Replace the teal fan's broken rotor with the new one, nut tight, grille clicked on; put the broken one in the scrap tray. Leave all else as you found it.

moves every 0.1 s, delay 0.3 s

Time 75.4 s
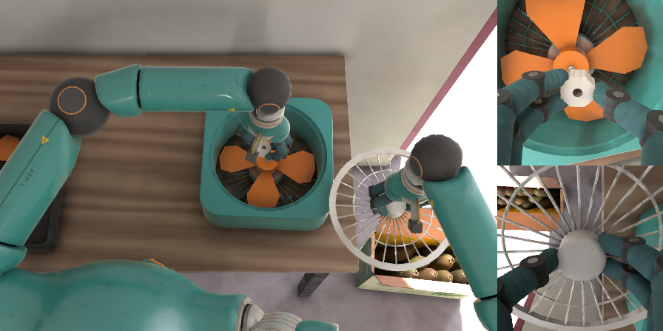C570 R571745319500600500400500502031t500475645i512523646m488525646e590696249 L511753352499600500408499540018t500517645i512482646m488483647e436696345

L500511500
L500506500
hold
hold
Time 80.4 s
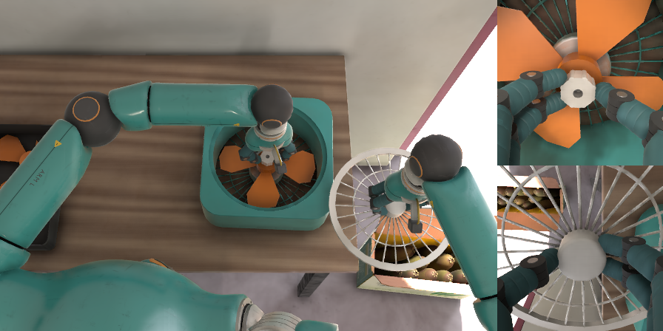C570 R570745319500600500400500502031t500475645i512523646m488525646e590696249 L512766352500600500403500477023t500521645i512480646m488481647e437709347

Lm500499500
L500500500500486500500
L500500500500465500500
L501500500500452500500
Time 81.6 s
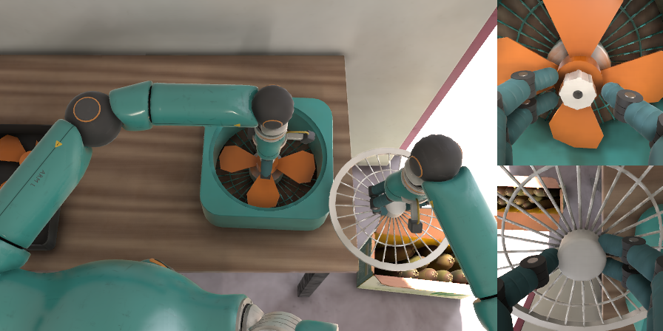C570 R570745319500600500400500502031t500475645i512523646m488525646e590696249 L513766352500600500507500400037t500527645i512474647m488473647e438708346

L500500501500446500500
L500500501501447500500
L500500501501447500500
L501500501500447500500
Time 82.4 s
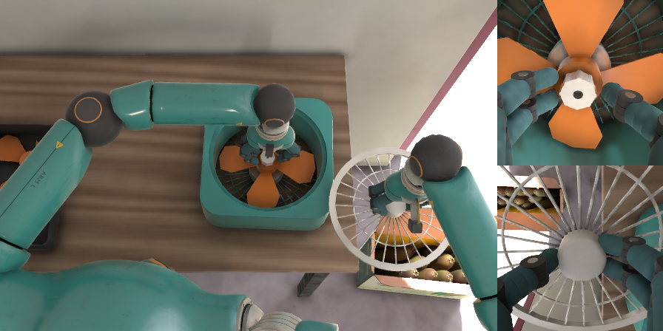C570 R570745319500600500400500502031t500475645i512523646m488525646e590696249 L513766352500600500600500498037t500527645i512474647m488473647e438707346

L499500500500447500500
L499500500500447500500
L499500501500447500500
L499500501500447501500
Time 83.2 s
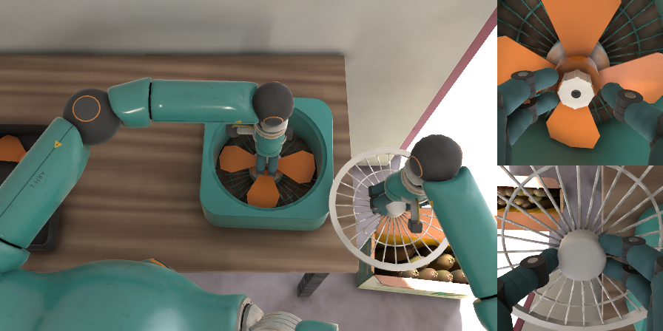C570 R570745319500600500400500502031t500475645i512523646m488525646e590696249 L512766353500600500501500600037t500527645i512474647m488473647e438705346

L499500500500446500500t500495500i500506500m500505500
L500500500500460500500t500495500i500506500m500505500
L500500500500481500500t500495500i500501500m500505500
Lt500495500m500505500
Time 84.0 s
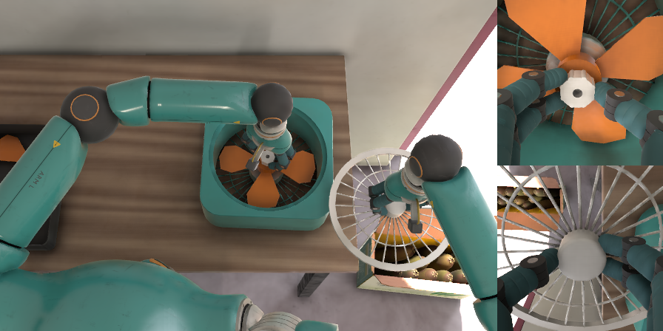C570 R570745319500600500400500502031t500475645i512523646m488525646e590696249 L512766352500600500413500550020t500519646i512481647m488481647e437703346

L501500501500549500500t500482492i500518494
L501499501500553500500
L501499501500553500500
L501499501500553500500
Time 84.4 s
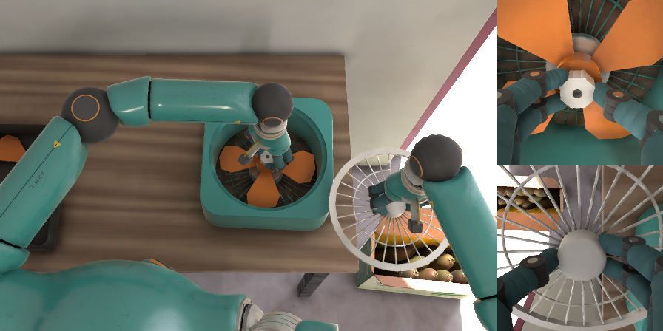C570 R570745319500600500400500502031t500475645i512523646m488525646e590696249 L512766353500600500442500582017t500517645i512483647m488482646e438704346

L501499501500554499500
L501500501500554499500
L501500500500553500500
L500499500501553500500
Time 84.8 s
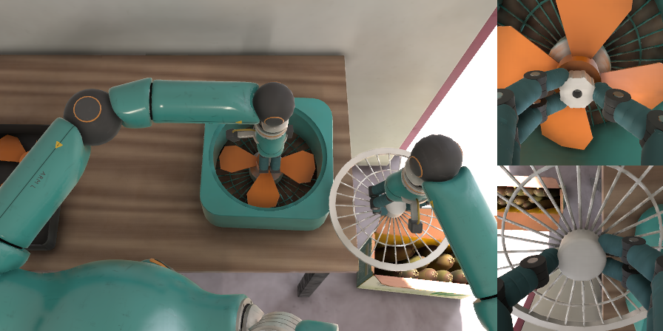C570 R570745319500600500400500502031t500475645i512523646m488525646e590696249 L513766353500600499517501598017t500517645i512483647m488482646e438705346

L500499500500553499500
L500500500500554499500t500488495i500513495m500510497
L500500500500553500500t500486494i500514495m500511496
L500500500500553500500t500484493i500516494m500513495
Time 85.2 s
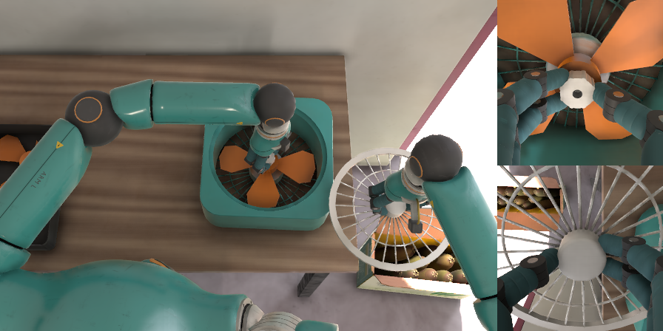C570 R570745319500600500400500502031t500475645i512523646m488525646e590696249 L513766352500600500576500565017t500517645i512483647m488482646e438706346

L500500500500553500500t500481492i500517494m500514495
L500500500500554500500
L500500500500554500500
L499500501500554499500
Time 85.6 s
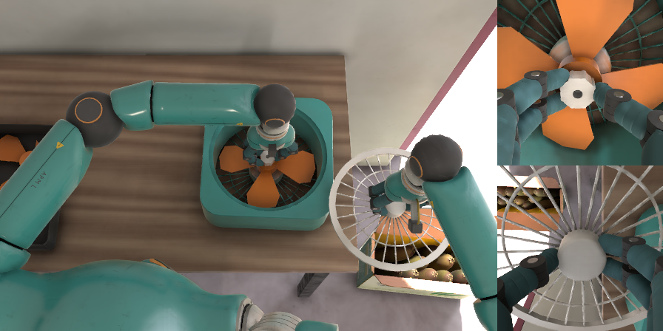C570 R570745319500600500400500502031t500475645i512523646m488525646e590696249 L513766352500600500598500482017t500518645i512484647m488483646e438707346

L499500501499553499500
L499500501500553500500
L500500501500554500500
L499500501500554500500
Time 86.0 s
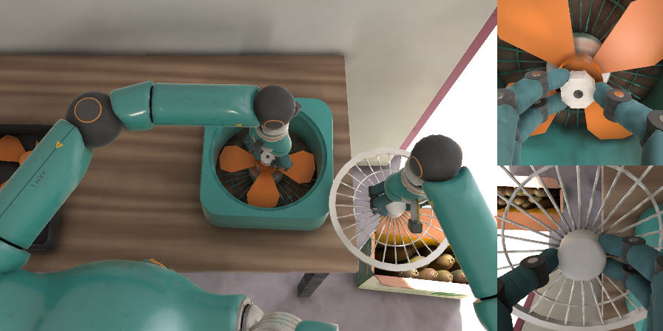C570 R570745319500600500400500502031t500475645i512523646m488525646e590696249 L513766352500600500557500418017t500518645i512484647m488483646e438708346

L499500501500553500500
L499500501500553500500
L499500501500553500500
L499500501500553500500t500482492i500515494m500512496
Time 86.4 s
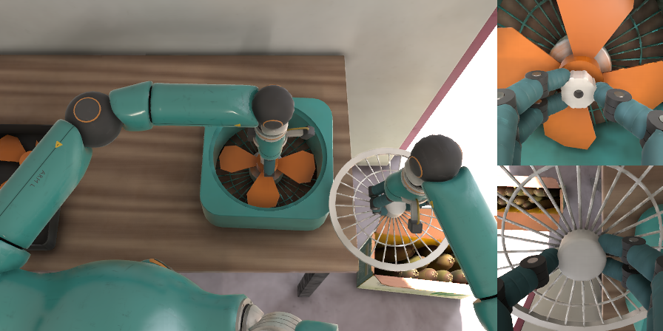C570 R570745319500600500400500502031t500475645i512523646m488525646e590696249 L512766352500600500491500400017t500518645i512484647m488483646e438708346

L499500501500554500500t500491497i500507498m500506498
L499500502500553500500t500501500i500501500m500499500
L500500501500539501500t500502500i500499500m500498500
L500500501500519501500t500503500i500497500m500497500
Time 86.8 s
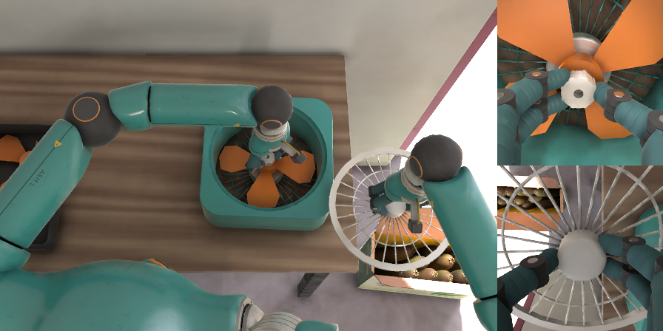C570 R570745319500600500400500502031t500475645i512523646m488525646e590696249 L512766352501600500423501436017t500518645i512484647m488483646e437709347

Lt500503500i500496500m500496500
Lt500508500i500490500m500491500
Lt500506500i500489499m500493500
Li500493499
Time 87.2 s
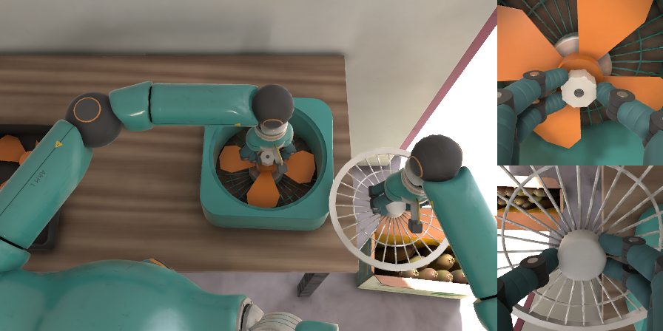C570 R570745319500600500400500502031t500475645i512523646m488525646e590696249 L512766352500600500403500477024t500522646i512481647m488480646e437709346

Li500498499
L500500500500493500500i500501500
L500500499500473500500
L500500499500455500500
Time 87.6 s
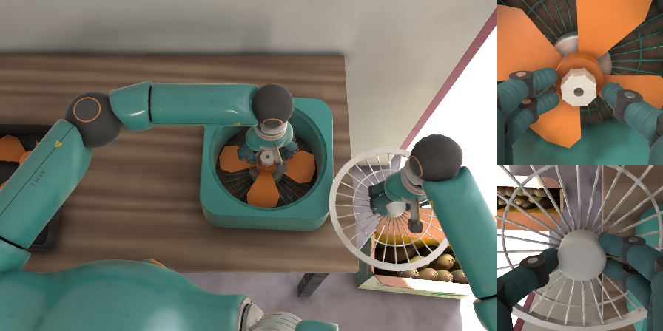C570 R570745319500600500400500502031t500475645i512523646m488525646e590696249 L512766352500600500403500477037t500527646i512472647m488474646e437709347

L500500499500448500500
L501500500500446500500
L501500500500446500500
L501500499500446500500
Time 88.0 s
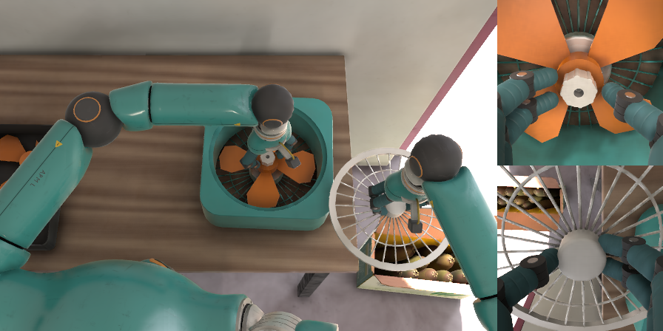C570 R570745319500600500400500502031t500475645i512523646m488525646e590696249 L512766352500600500423500436037t500528646i512473647m488473646e437709346

L500499499501446500500
L500499500501446500500
L501500501500446500500
L501501500500446500500
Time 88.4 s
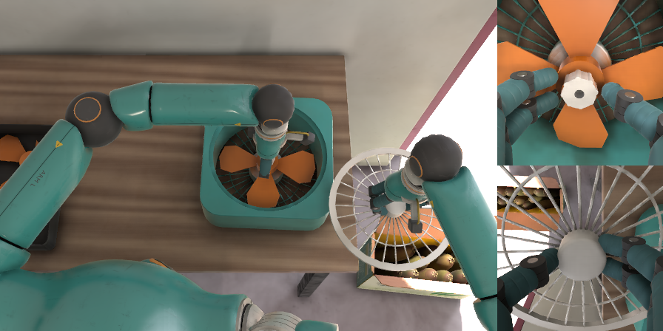C570 R570745319500600500400500502031t500475645i512523646m488525646e590696249 L513766352500600500492500400037t500528646i512473647m488473646e438708346

L501500500500445500500
L500500500500445500500
L500500501500446500500
L500500501500446500500
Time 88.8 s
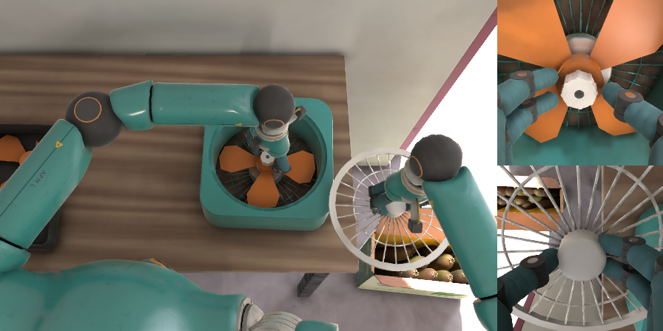C570 R570745319500600500400500502031t500475645i512523646m488525646e590696249 L513766352500600500566500425037t500528646i512473647m488473646e438707346

L500500501500446500500
L500500501500446500500
L500499501500446500500
L500499501500446500500
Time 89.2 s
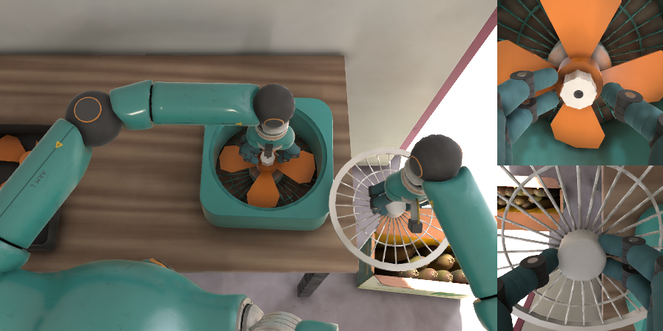C570 R570745319500600500400500502031t500475645i512523646m488525646e590696249 L513766352500600500600500505037t500528646i512473647m488473646e438707346

L499500500500446501500
L499500500500446501500
L499500500500446500500
L499500500500446500500
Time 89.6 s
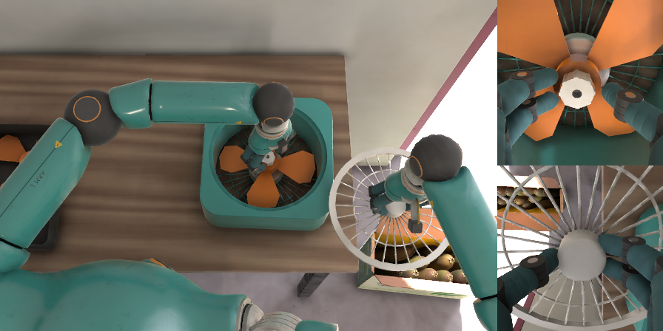C570 R570745319500600500400500502031t500475645i512523646m488525646e590696249 L513766353500600500573500569037t500528646i512473647m488473646e438706346

L499500500500446500500
L500500500500446500500t500495500i500505500m500505500
L500500500500445500500
L499500499500445501500t500495500i500505500
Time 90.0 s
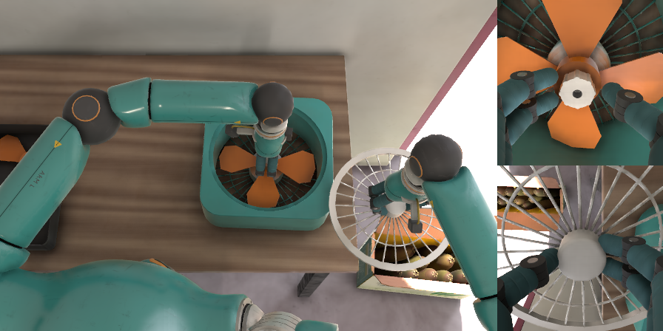C570 R570745319500600500400500502031t500475645i512523646m488525646e590696249 L512766353500600500492500600037t500528646i512473647m488473646e438705346

L499500499500446501500t500495500i500505500m500505500
L499500499500453500500t500495500i500505500m500505500
L500499500500472500500t500495500i500505500
Lt500495500i500505500m500501500
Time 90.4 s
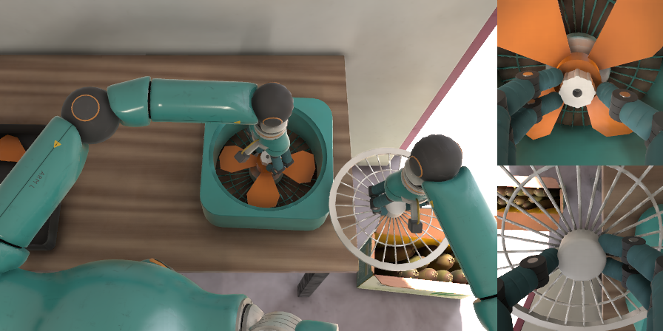C570 R570745319500600500400500502031t500475645i512523646m488525646e590696249 L512766352500600500422500563027t500522646i512479647m488478646e438703346

L500500500t500498499i500502499m500502499
Lt500491496i500507497m500507497
L500500500500506500500t500484493i500512495m500513496
L500500501500526500500t500481491i500515494m500515495
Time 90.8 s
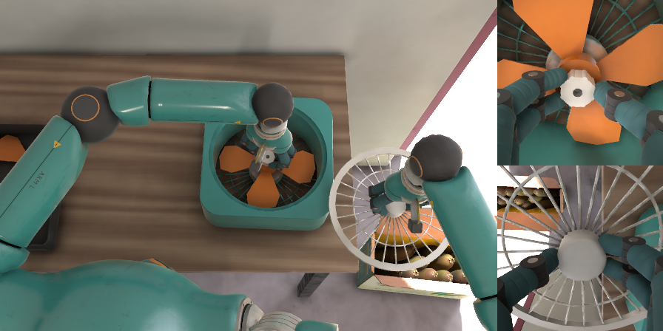C570 R570745319500600500400500502031t500475645i512523646m488525646e590696249 L512765352500600500409500542021t500519646i512482647m488480647e438703346

L500500501500544499500i500514495m500513496
L501499501500551499500t500488495i500510497m500509497
L501499500500552500500
L501500500500553500500
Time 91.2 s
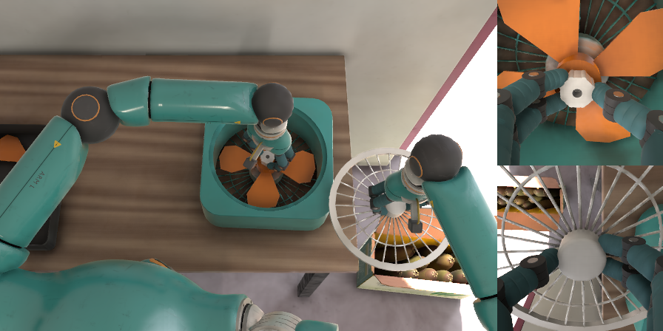C570 R570745319500600500400500502031t500475645i512523646m488525646e590696249 L512766352500600500423500564018t500517645i512483646m488482646e438703346

L501500500500553500500
L501499500500553500500
L501500500500553500500
L500500499500552500500
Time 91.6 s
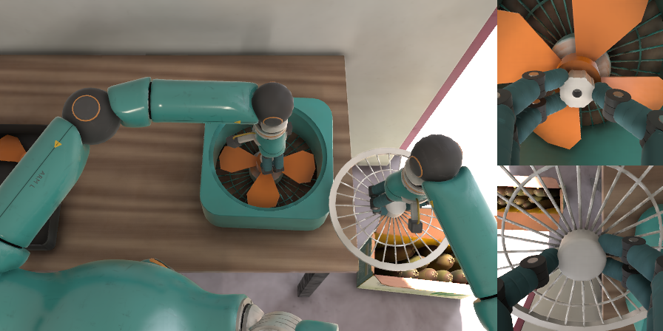C570 R570745319500600500400500502031t500475645i512523646m488525646e590696249 L512766353500600500499500600018t500517645i512482646m488482646e438705346

L500499499500552500500
L500500499500553500500t500487495i500511496m500510497
L500500499500553499500t500486495
L500500499500553499500t500487495i500510496m500509497
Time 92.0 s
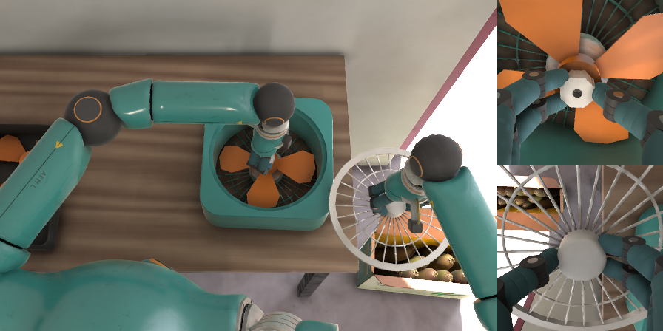C570 R570745319500600500400500502031t500475645i512523646m488525646e590696249 L513766352500600500562500579018t500517645i512483646m488482646e438706346

L500500500500553500500
L500500500500552500500i500510497
L499500500500552500500
L499500500500552500500
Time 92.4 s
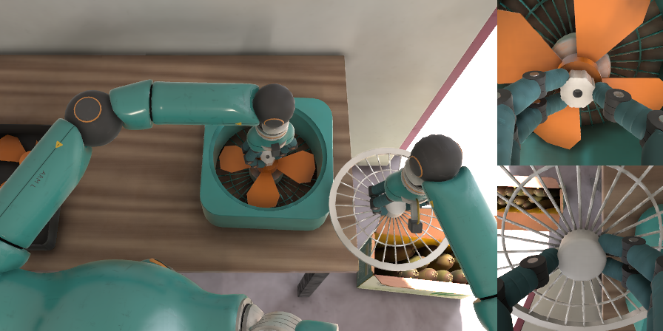C570 R570745319500600500400500502031t500475645i512523646m488525646e590696249 L513766352500600500599500512018t500518645i512483646m488482646e438707346

L499500500500553500500m500509497
L499500500500553500500t500485494i500512496m500511497
L499500500500553500500t500490496i500508497m500507498
L499500500500552500500t500498499i500502499m500502499
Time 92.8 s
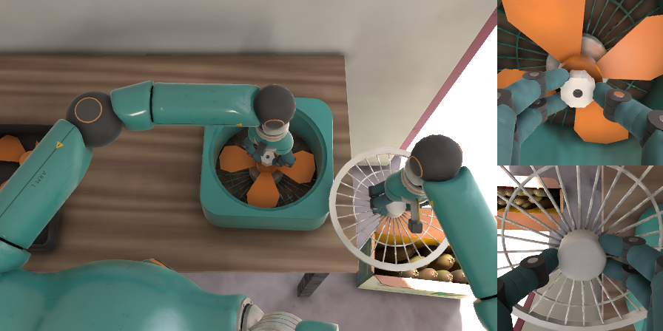C570 R570745319500600500400500502031t500475645i512523646m488525646e590696249 L513766352500600500580500439018t500518645i512483646m488482646e438707346

L499500500499546500500t500501500i500499500m500499500
L499500500499527500500t500502500i500497500m500497500
Lt500503500i500496500m500496500
Lt500505500i500494500m500494500
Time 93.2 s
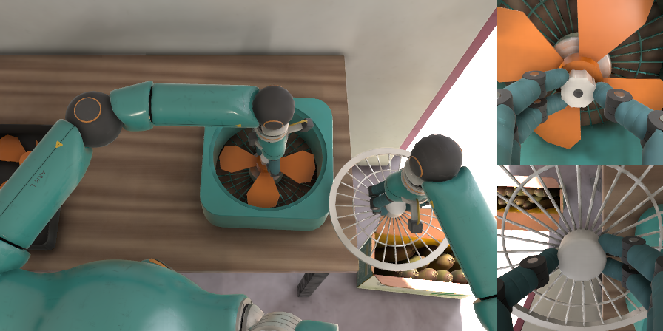C570 R570745319500600500400500502031t500475645i512523646m488525646e590696249 L513766352500600500515500401019t500519645i512482646m488482646e438708346

Lt500508500i500492500m500492500
Lt500506500i500494500m500495500
Li500497500
hold
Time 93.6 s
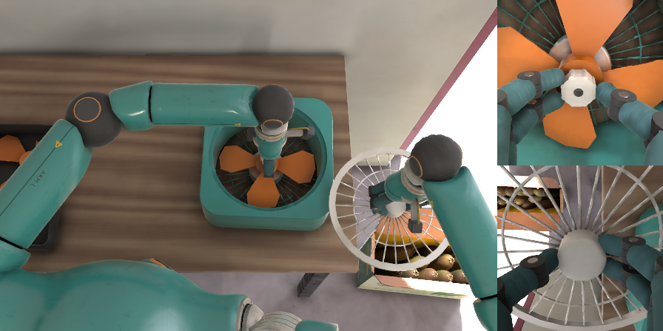C570 R570745319500600500400500502031t500475645i512523646m488525646e590696249 L512766352500600500500500400031t500524645i512477646m488477646e438708346

L501500500500484500500
L501500500501462500500
L501500500501449500500
L500500501500446500500
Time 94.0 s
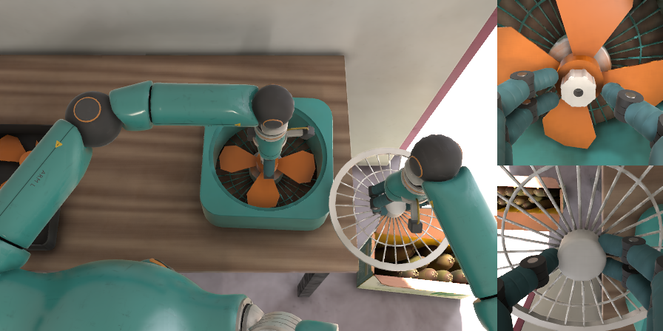C570 R570745319500600500400500502031t500475645i512523646m488525646e590696249 L512766352500600500502500400037t500528645i512474646m488474646e438708346

L500500501500446500500
L501500501500446500500
L501500500500445500500
L500500500500445500500t500499500i500501500m500501500
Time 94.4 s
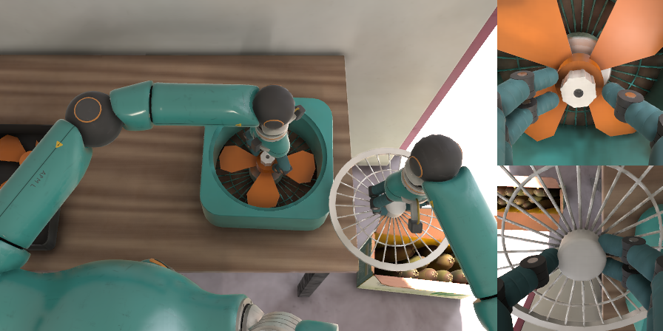C570 R570745319500600500400500502031t500475645i512523646m488525646e590696249 L513766352500600500569500427037t500528645i512474646m488474646e438708346

L500499501500446500500t500495500i500505500m500504500
L500500501500446500500
L500500501500446500500t500495500i500505500m500504500
L499500500500446501500t500495500i500505500m500504500
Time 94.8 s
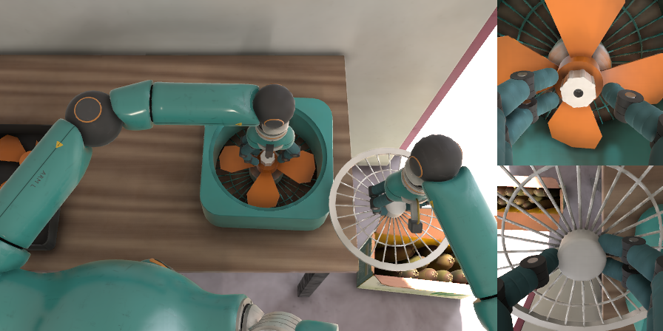C570 R570745319500600500400500502031t500475645i512523646m488525646e590696249 L513766352500600500600500510035t500527645i512475646m488475646e438707346

L499500500500462501500t500495500i500505500m500504500
L500500500501483500500t500495500i500505500m500504500
Lt500501500i500505500m500504500
L500500500500500500500t500501500i500499500m500504500
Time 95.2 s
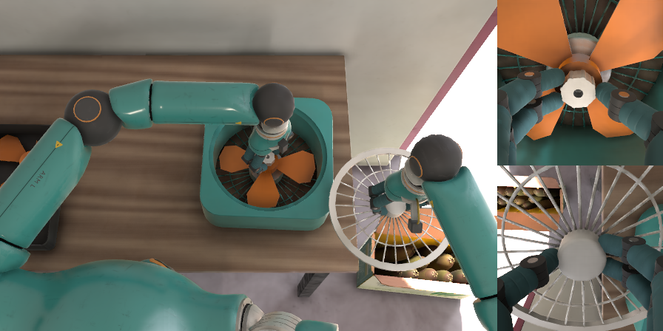C570 R570745319500600500400500502031t500475645i512523646m488525646e590696249 L513766352500600500569500572023t500520645i512481646m488480646e438706346

Lt500491497i500506498m500505498
Lt500477490i500516493m500515494
L500500500500514500500t500470485i500523490m500521490
L500500500500534500500t500477489i500518493m500518493
L500499499500546500500i500518493
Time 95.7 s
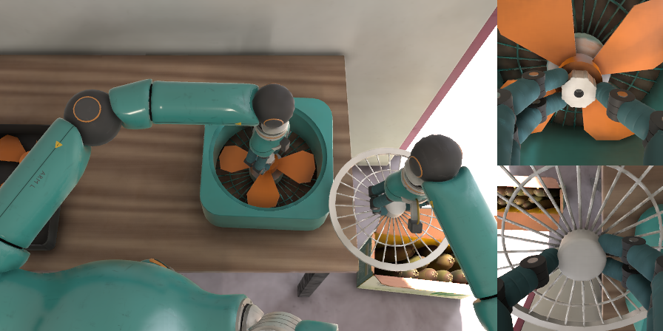C570 R570745319500600500400500502031t500475645i512523646m488525646e590696249 L513766352500600500566500575020t500519645i512483646m488482646e438706346

L500499499500548500500
L500500499500540500500
L500501499500529500500
L499502499500522500500
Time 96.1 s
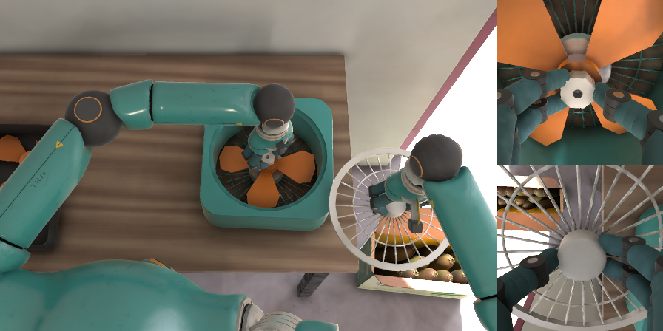C570 R570745319500600500400500502031t500475645i512523646m488525646e590696249 L513766352500600500591500542017t500517645i512484646m488483646e438706346

L499504500499520500500
L499505500499519500500t500475488i500520492m500519493
L499506499500519500500t500472485i500522490m500521491
L499506499500519500500t500469482i500525488m500524489
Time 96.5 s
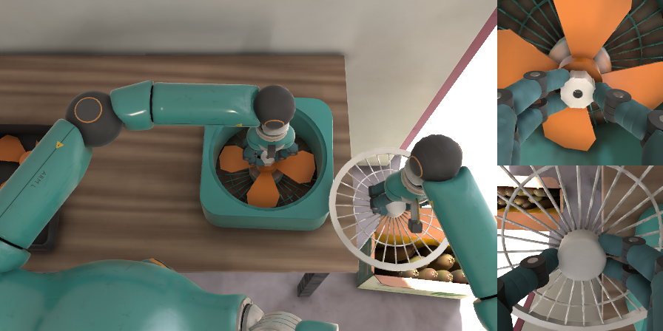C570 R570745319500600500400500502031t500475645i512523646m488525646e590696249 L513766352500600500600500492017t500517645i512484646m488483646e438707346

L499506500500519500500
L499505500500517500500i500525489
L499505500500514500500
L499505500499512501500
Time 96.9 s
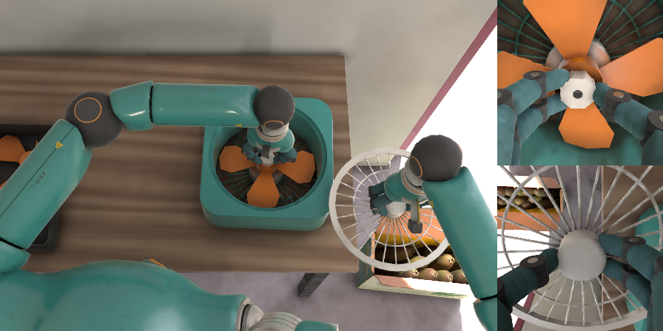C570 R570745319500600500400500502031t500475645i512523646m488525646e590696249 L513766352500600500595500467016t500517644i512484646m488483645e438707346

L499505500499512501500
L499505500500510500500
L499505500500506500500
L499505500500504500500
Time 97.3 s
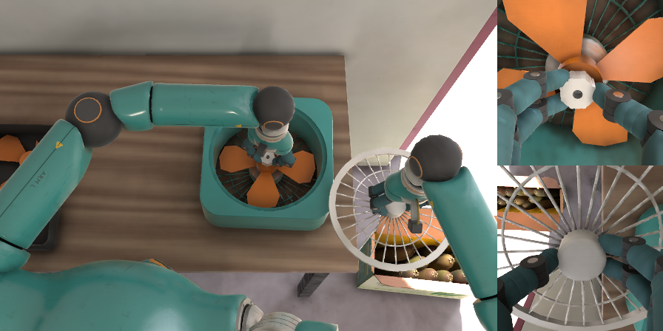C570 R570745319500600500400500502031t500475645i512523646m488525646e590696249 L513766352500600500585500448016t500517644i512484646m488484645e438708346

L499505500500504500500
L499505500499505500500
L499505500499504500500
L499505500500504500500
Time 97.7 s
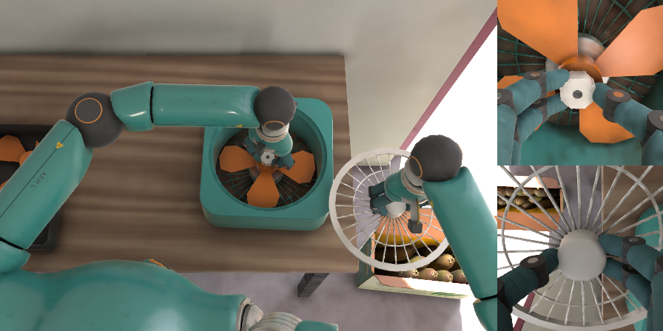C570 R570745319500600500400500502031t500475645i512523646m488525646e590696249 L513766352500600501579500438016t500517644i512484646m488484645e438708346

L499505500500504500500
L499505500499504500500
L500500500500500500500
hold
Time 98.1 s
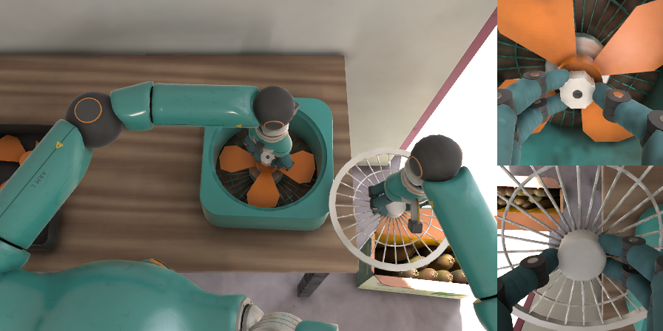C570 R570745319500600500400500502031t500475645i512523646m488525646e590696249 L513766352500600500576500435016t500517644i512484646m488484645e438708346

hold
hold
hold
L500504500500504500500
